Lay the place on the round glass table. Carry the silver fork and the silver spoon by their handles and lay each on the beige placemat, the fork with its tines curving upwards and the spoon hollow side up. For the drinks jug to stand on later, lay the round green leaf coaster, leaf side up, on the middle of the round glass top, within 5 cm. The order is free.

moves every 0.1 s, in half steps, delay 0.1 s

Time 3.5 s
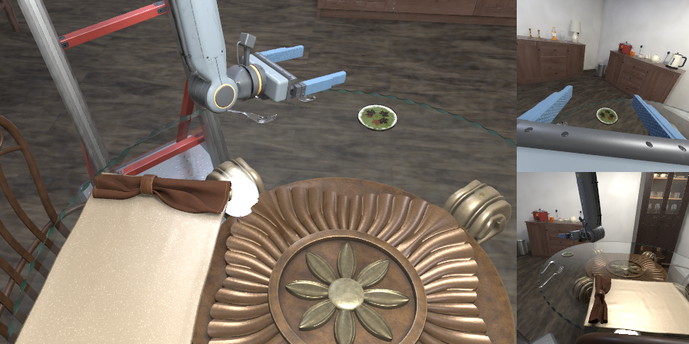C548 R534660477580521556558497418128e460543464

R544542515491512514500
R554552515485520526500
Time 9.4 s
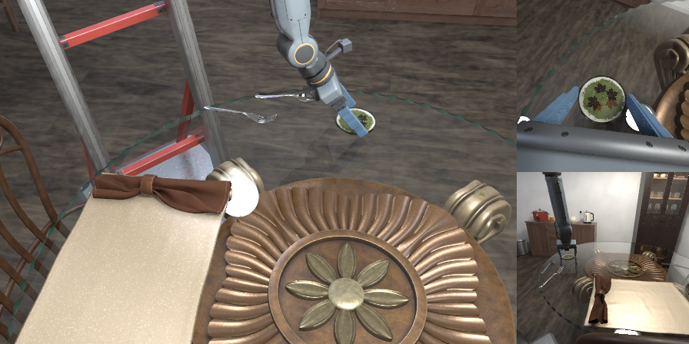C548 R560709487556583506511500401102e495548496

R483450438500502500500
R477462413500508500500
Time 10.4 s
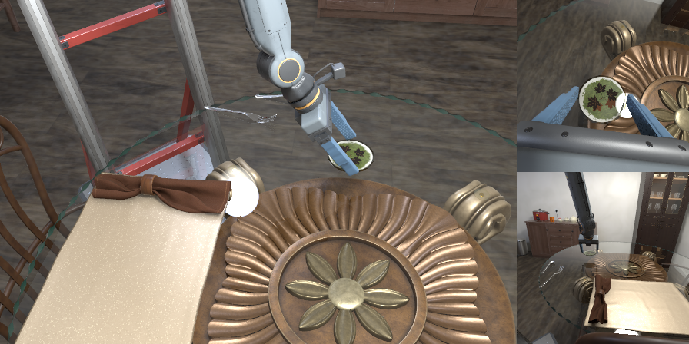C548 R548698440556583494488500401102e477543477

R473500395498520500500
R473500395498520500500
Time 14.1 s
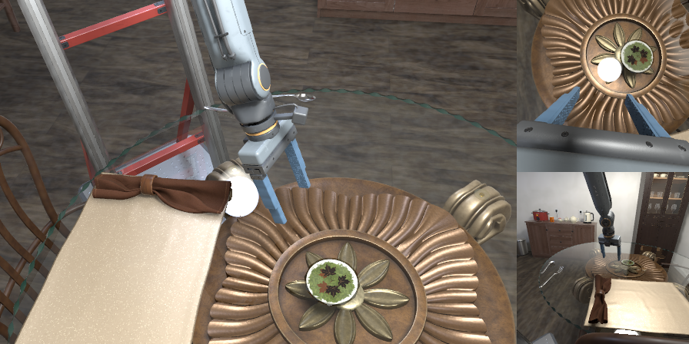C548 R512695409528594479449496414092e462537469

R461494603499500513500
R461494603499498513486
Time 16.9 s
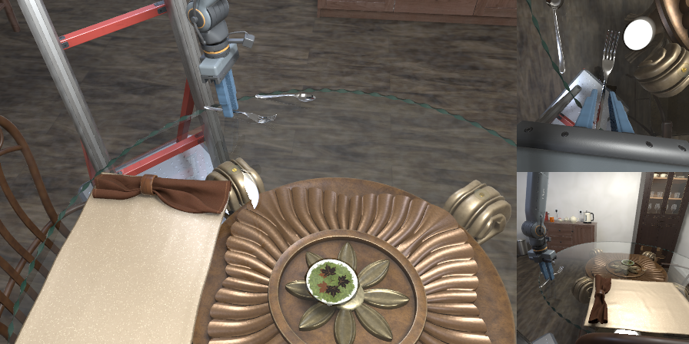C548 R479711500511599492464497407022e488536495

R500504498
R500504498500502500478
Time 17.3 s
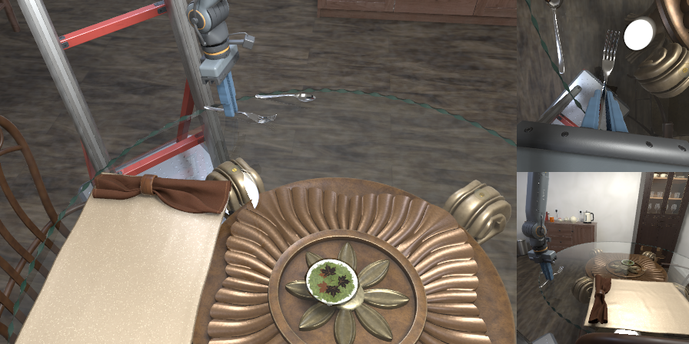C548 R479711500512599492463497407008e488537494

hold
hold
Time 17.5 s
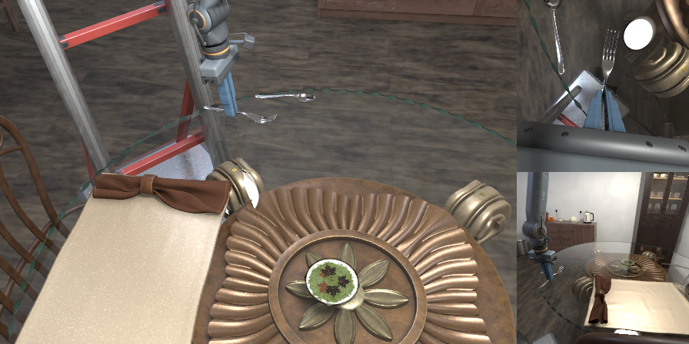C548 R479711500511599492463497407007e487537494

hold
R500482500
R500458498
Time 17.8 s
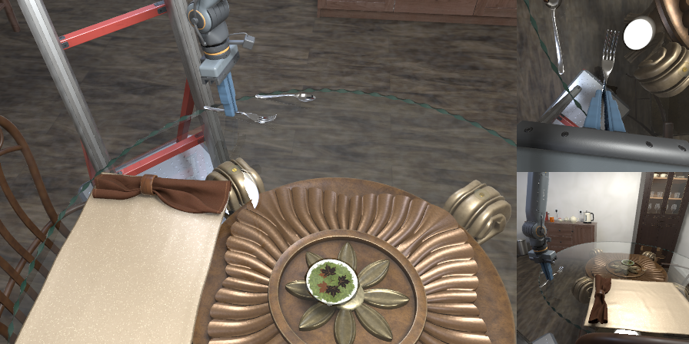C548 R479711500511599492463497407007e488537494

R497434486497502497500
R494422471495504495500
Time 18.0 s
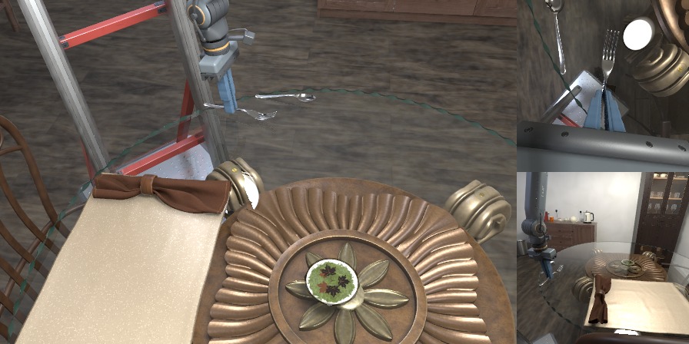C548 R479707500511599492463497407007e485532496

R488430443493506495500
R483448420493510497500
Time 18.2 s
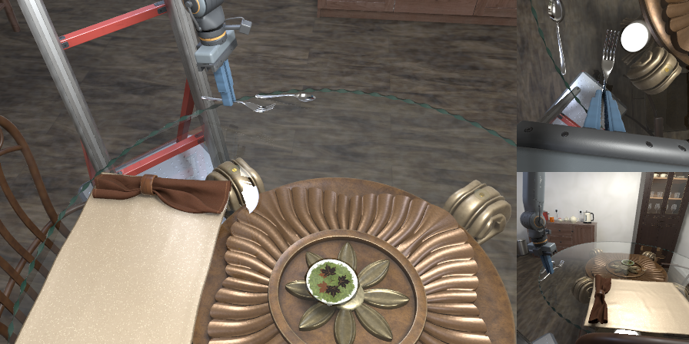C548 R479698497514599490461496408007e479523497

R481468404494508499500
R480484400495504503500
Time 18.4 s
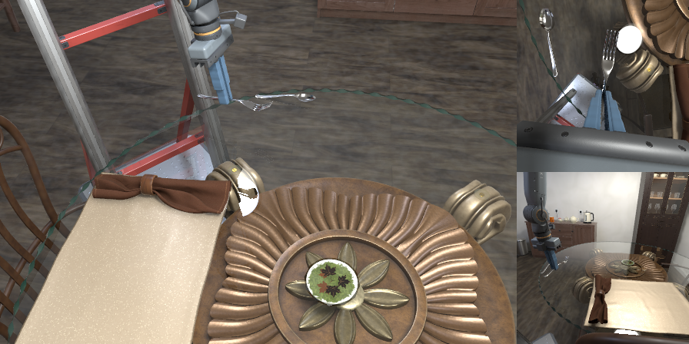C548 R477692488514598487458494409008e470517494

R478494398495502505500
R476498401495502507500
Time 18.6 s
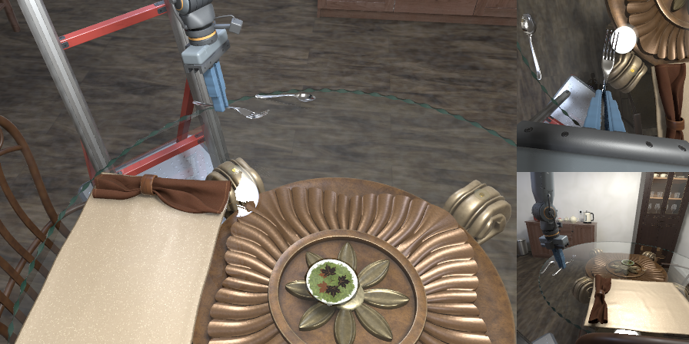C548 R475690477514598485457492410008e463515489

R474500401
R471502402497500505500
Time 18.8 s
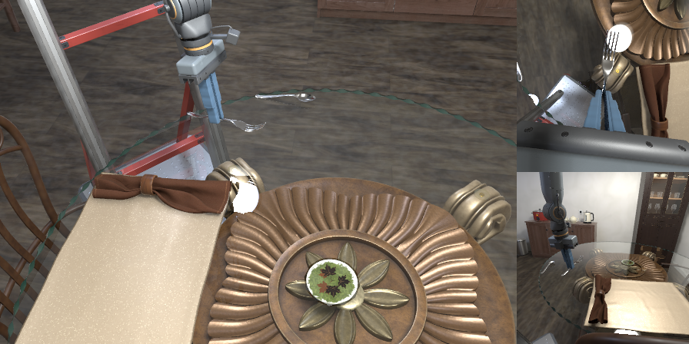C548 R472690466511598484457490410008e458515485

R466500401497498505500
R465500403499498504500
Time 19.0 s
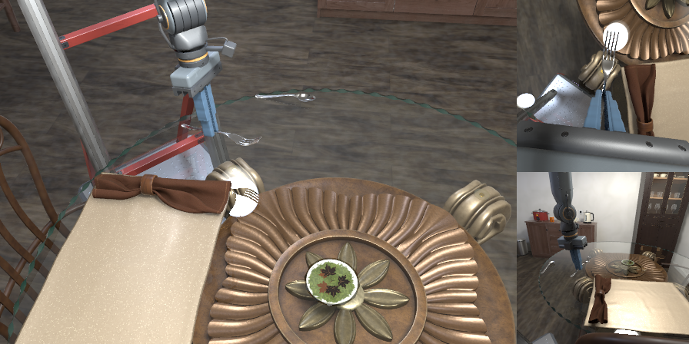C548 R469690455509598483457489410008e453516480

R461500406500496502500
R457500407500494502500
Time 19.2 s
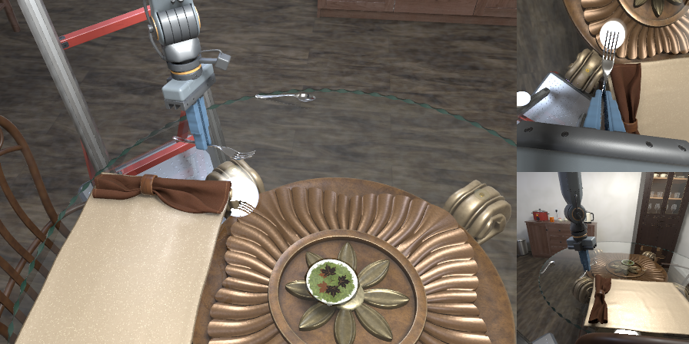C548 R465690445508598483458488410008e448517476

R449500409501492504500
R444502410502492502500
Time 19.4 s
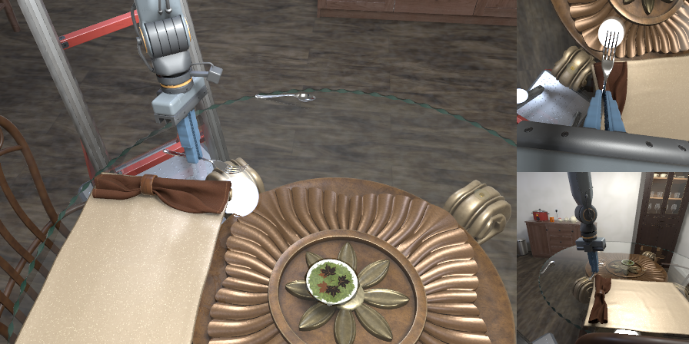C548 R461690434507598484460488409008e443519472

R440502413502490502500
R439502415502486502500
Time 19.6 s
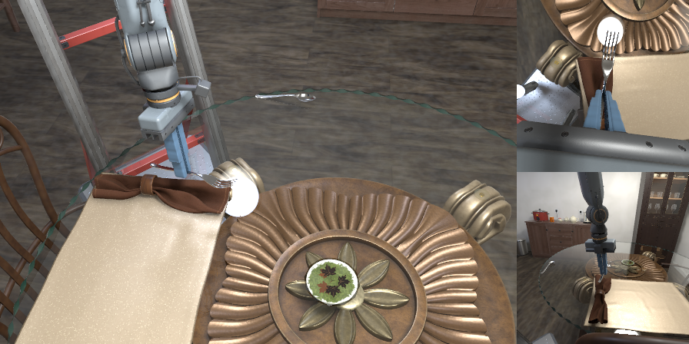C548 R455691424507599485463489408008e438521468

R436500420504484501500
R432500421506482499500
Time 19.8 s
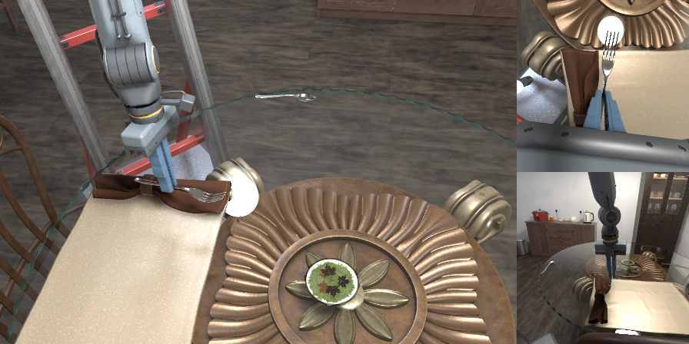C548 R448691415507599487468490406008e432523465

R432504423505482495500
R435514426503484495500
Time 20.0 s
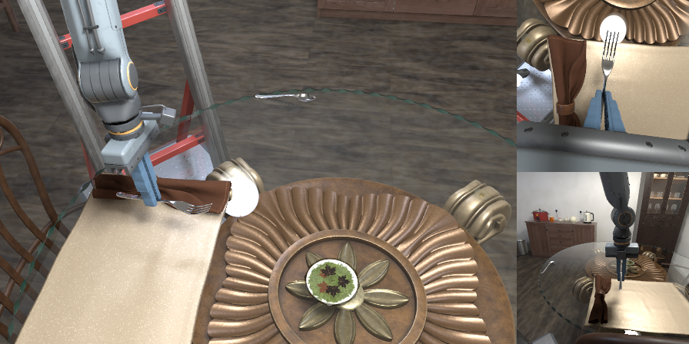C548 R441691406509599490474493404008e426526461

R444538432501488496500
R457560442501494496500
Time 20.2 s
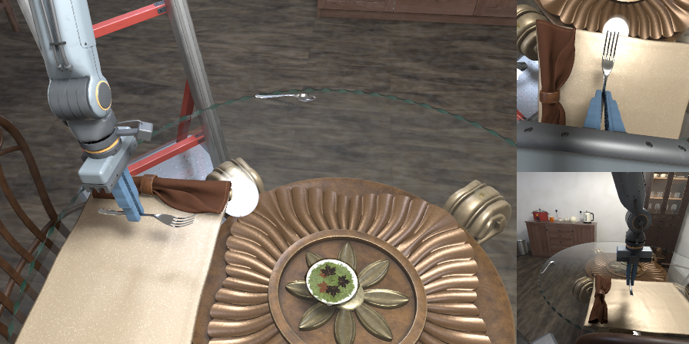C548 R433692398511599493480495402008e419531457

R473570461
R485566479500500500500
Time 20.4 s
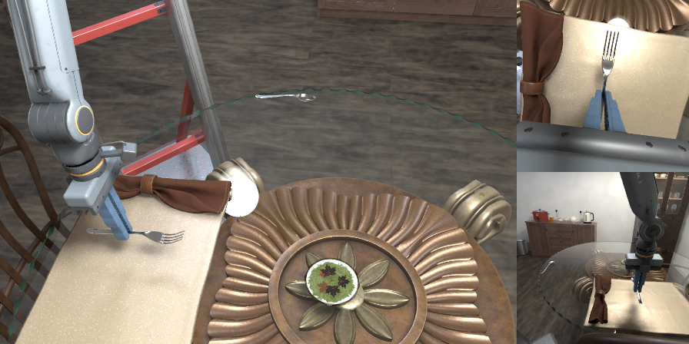C548 R428699392513599494483497402008e415539452

R494550491
R497532497
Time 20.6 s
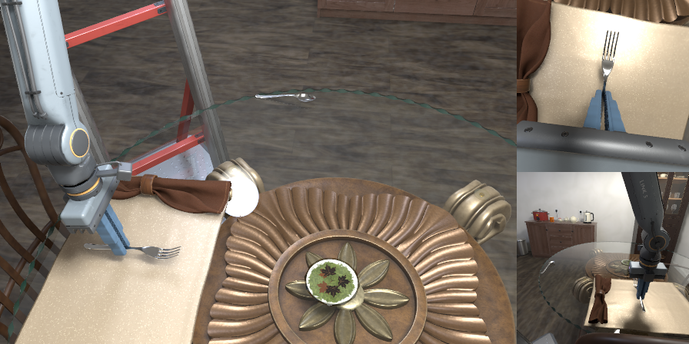C548 R427706389513599495483497402008e414546449

hold
R502504500
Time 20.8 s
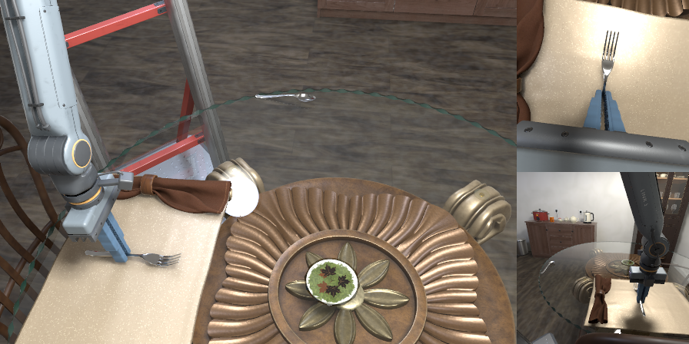C548 R426710389513599495483497402008e414549448

hold
hold
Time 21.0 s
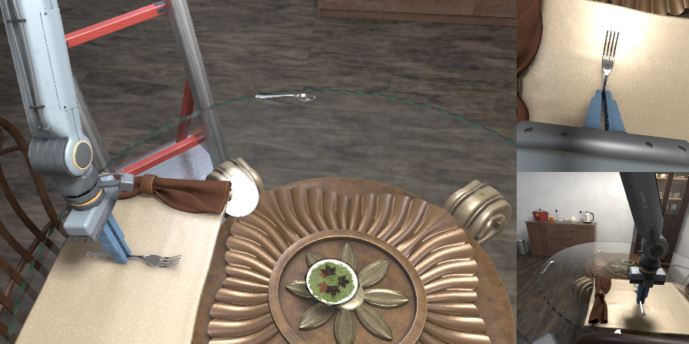C548 R426711389513599494483497402008e414550448

R500498500500500500526
hold
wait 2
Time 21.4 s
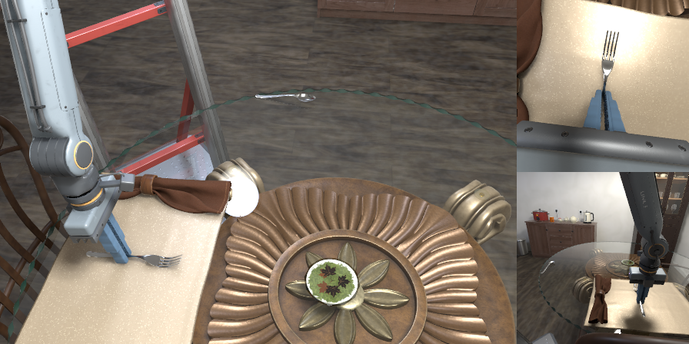C548 R426711389513599494483497402008e414550448

hold
hold
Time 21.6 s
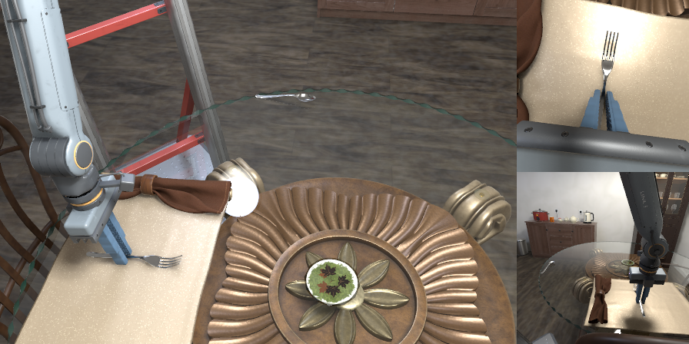C548 R426711389513599494483497402024e414550448

hold
hold
R498482500
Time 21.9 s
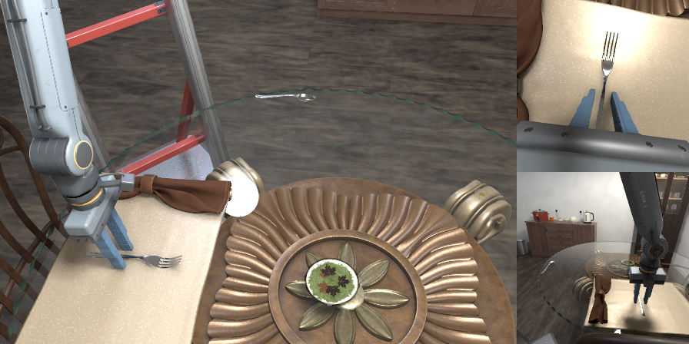C548 R427711389513599494483497402034e414550448

R498460502
R502436510
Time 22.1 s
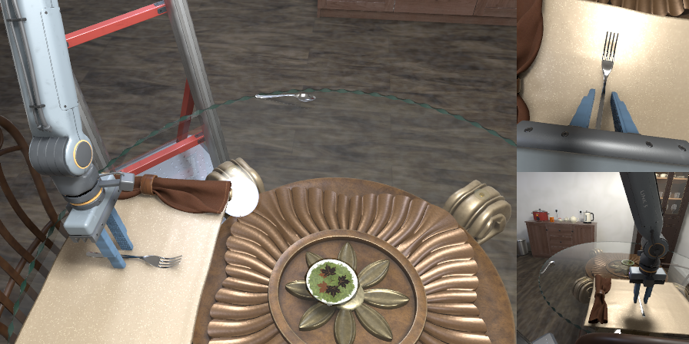C548 R426709389513599494483497402034e414548448

R511424520498500500500
R529430539497500503500
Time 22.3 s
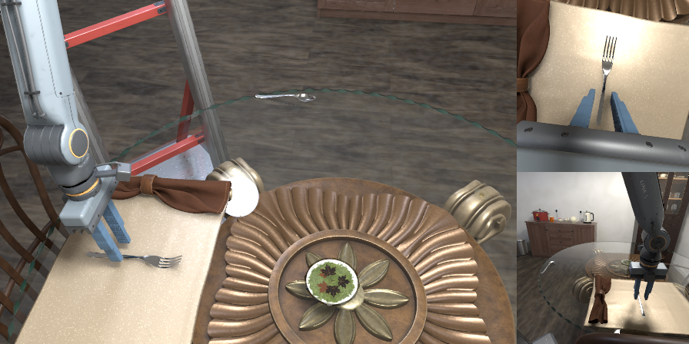C548 R426703389513599494483496402034e414543450

R549450555497500505500
R563470564495504505500
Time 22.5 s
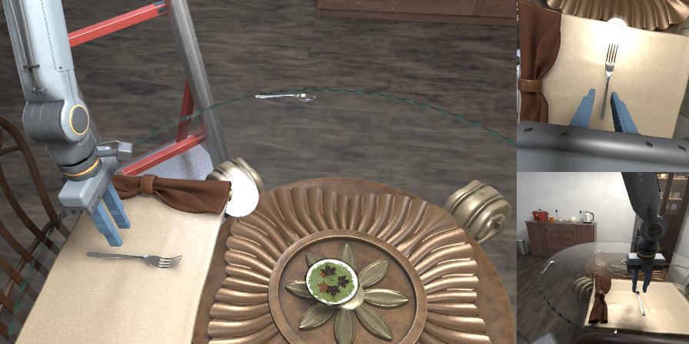C548 R429694393512599492483494402034e416534455

R567486565493508506500
R571496564491508504500
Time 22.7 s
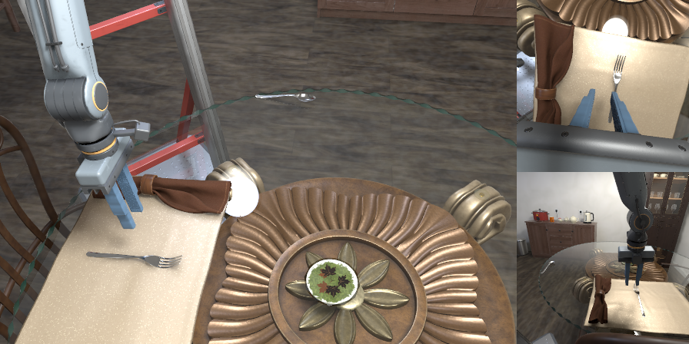C548 R436691400510599490482492402034e421528459

R573498562488508501500
R573500564487508499500
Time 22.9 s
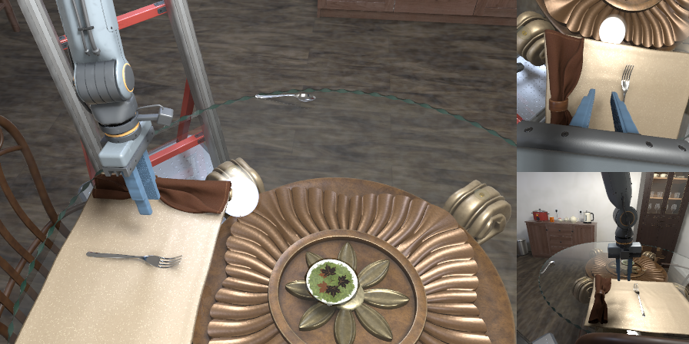C548 R444690407508599486479488403034e428525462

R571500564487506499500
R572500568489504496500
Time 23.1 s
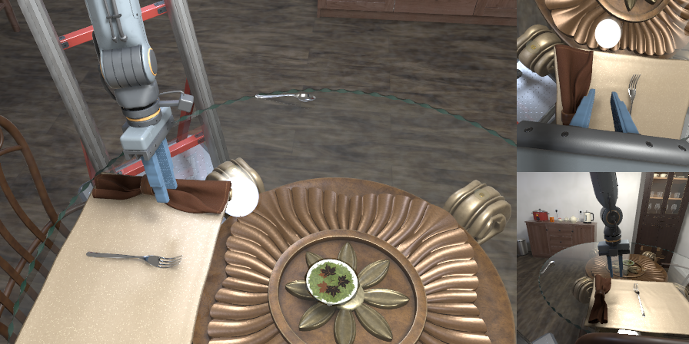C548 R452690414508598481476483405034e434522466

R575498572489504494500
R576496576490502492500
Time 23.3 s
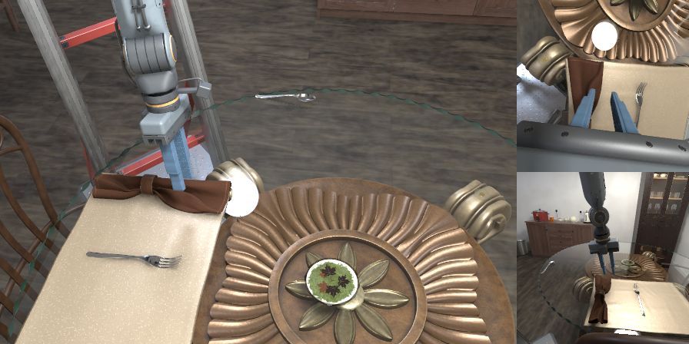C548 R459690422508597476474479406034e441521469

R573498580492500490500
R569500581494498489500
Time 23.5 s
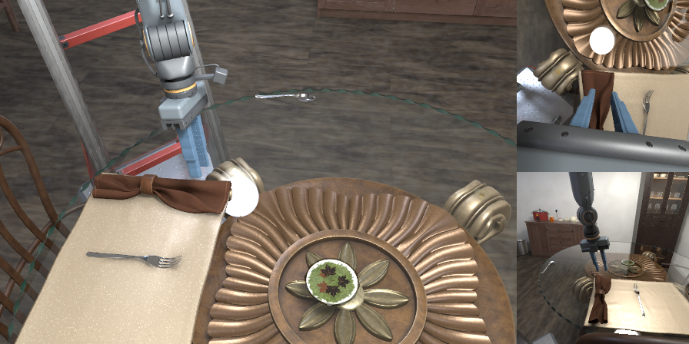C548 R467690430511595472472476407034e447519473

R566500586494498489503
R560502589495496487500
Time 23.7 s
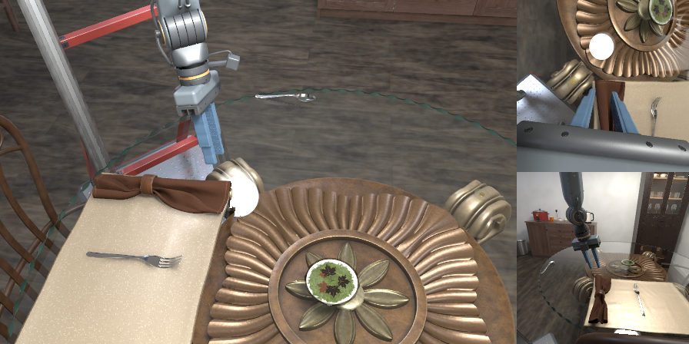C548 R475690439514594469472474408034e454519478

R556504590497496486500
R553504593499496486500
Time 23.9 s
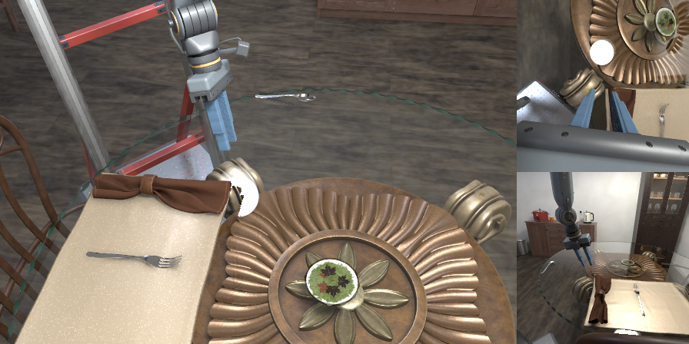C548 R482690449519592467472473408034e460519482

R552506597501494485500
R547510596502494483500
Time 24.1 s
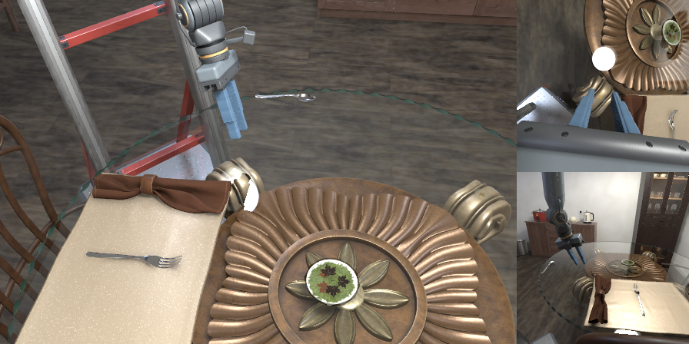C548 R488690459524591467471474408037e467520487

R544512599504494483500
R541512602507494484500
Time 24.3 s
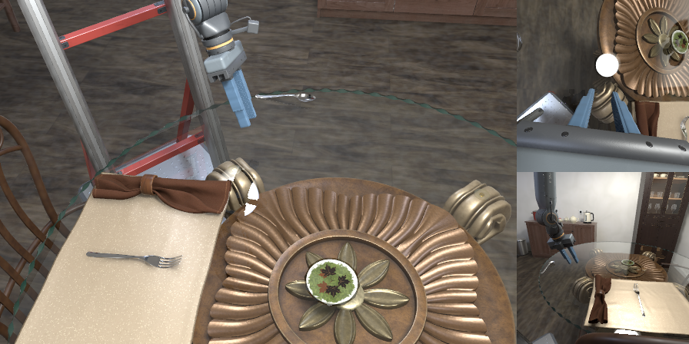C548 R493691470530590468472476407037e473522491

R539514602509492484500
R537514603509490486500
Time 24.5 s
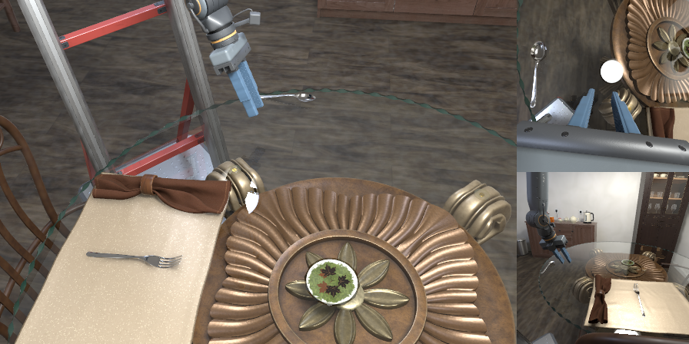C548 R497693481536589470472480406037e480524496

R535516603510488488500
R534514599508484490500
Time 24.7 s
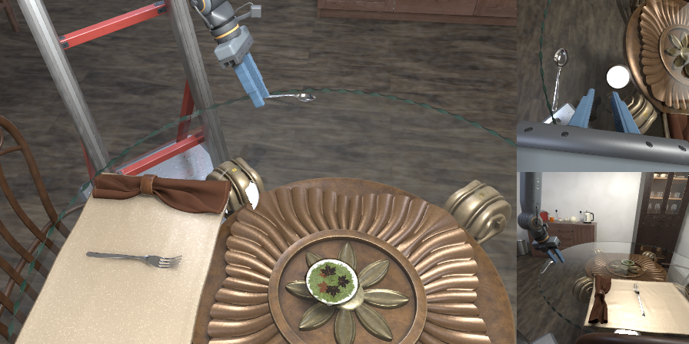C548 R501694493541587474475484405037e486527502

R530514592507482494500
R526512572503484497500
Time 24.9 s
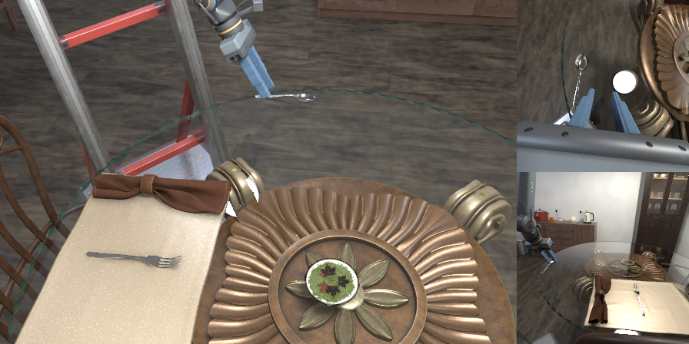C548 R505696504546586479479488403037e492531509

R518508547502486498500
R509504523
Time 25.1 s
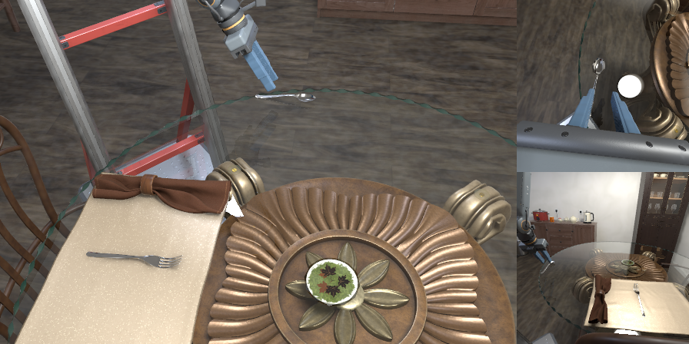C548 R508697512548586483485489402037e496533516

hold
hold
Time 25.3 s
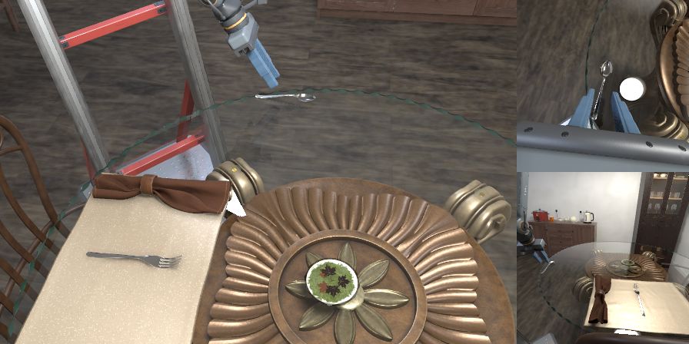C548 R509698515549586485488489401037e497533518

R500500500
R500502500
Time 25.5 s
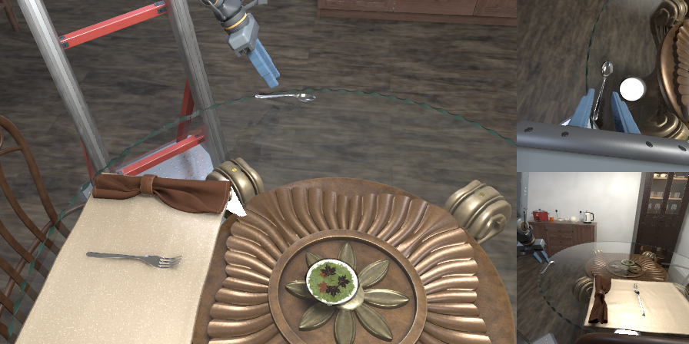C548 R509698515549586485488489401037e497533518

R502516498
R502530498500498500500
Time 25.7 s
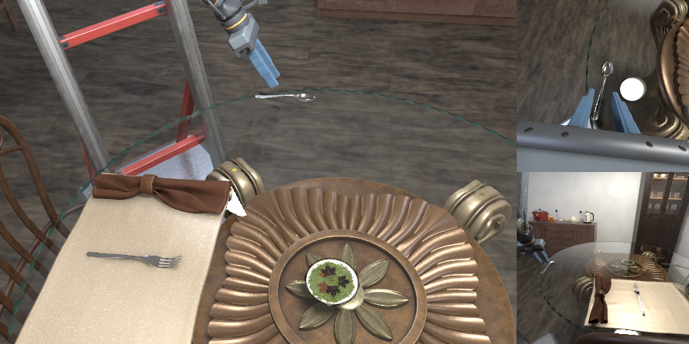C548 R509698515549586485488490401037e497534518

R505542497
R505544497500498500485
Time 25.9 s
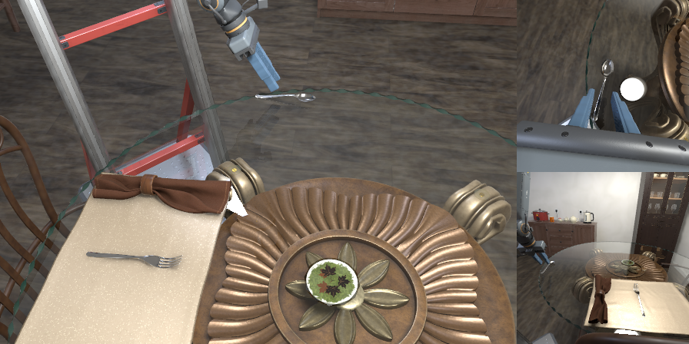C548 R509701515549586485489490401037e499537516

R508538498
R504526499
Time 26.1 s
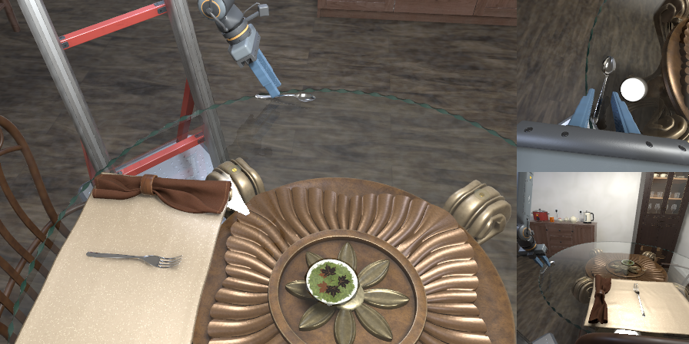C548 R510706514549586486490489401037e501543515

R504512499
hold
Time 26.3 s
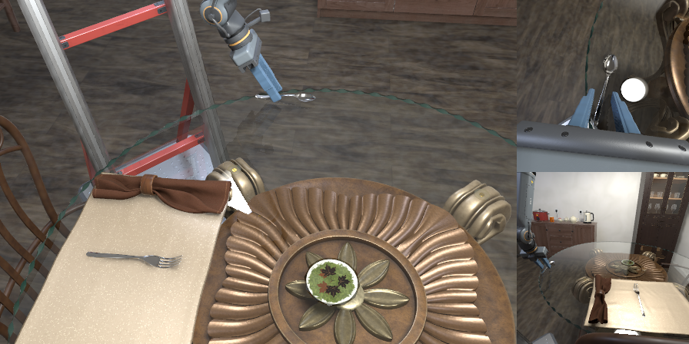C548 R511709514549586486490489401035e503546515

R500502498500500500478
hold
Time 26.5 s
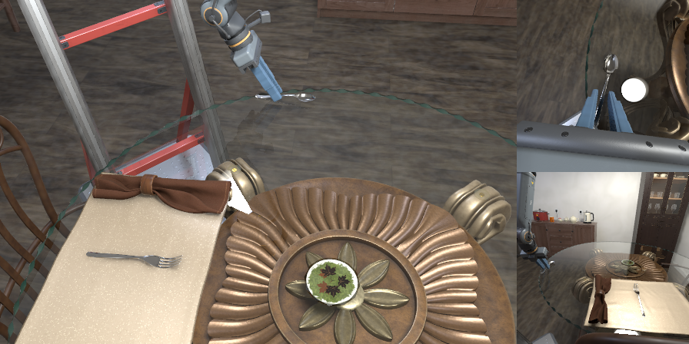C548 R511710514549586486490490401022e503546515

hold
hold
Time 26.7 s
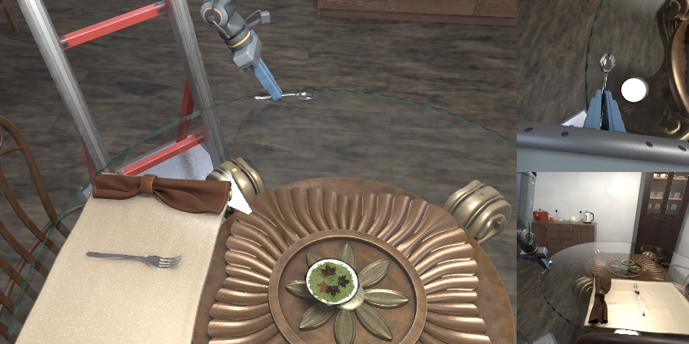C548 R511710514549586486490490401007e503547514

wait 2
R500478500
R499454494
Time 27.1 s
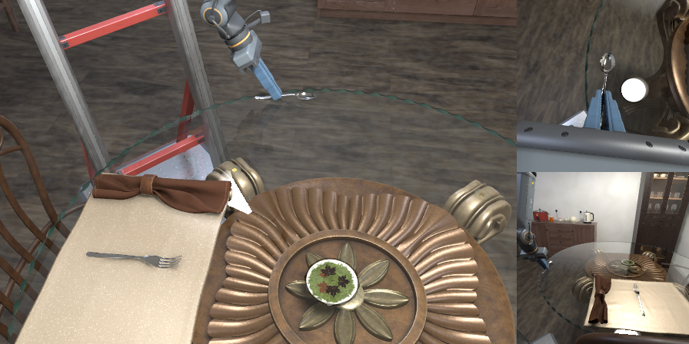C548 R511709514549586486490490401007e503547514

R493438467498506500500
R486434436494512499500
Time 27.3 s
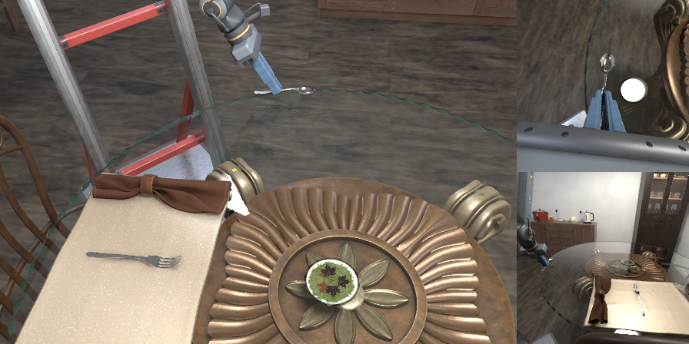C548 R510703513549586486489490401007e500541515

R483446412490514500500
R483464395487514505500
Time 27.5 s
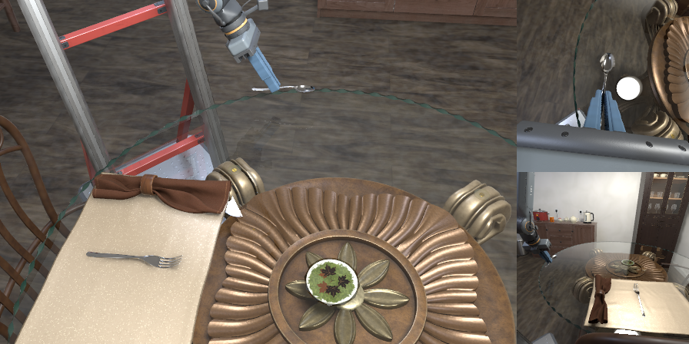C548 R509696505548585481485487402007e494533511

R486476386486514509500
R484480387484512512500
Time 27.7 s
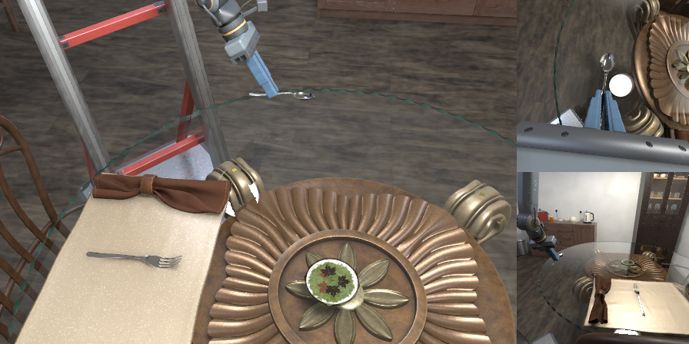C548 R507693493545585474480482404007e488528505

R482486387485508516500
R478490388487506517500
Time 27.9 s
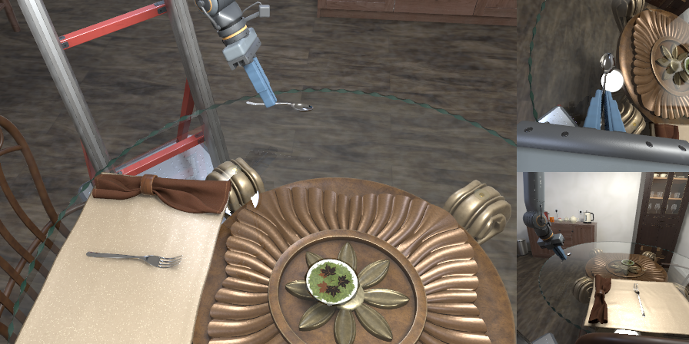C548 R505691480540586468477475406007e483525500

R476490389491506516500
R470492392493508516500
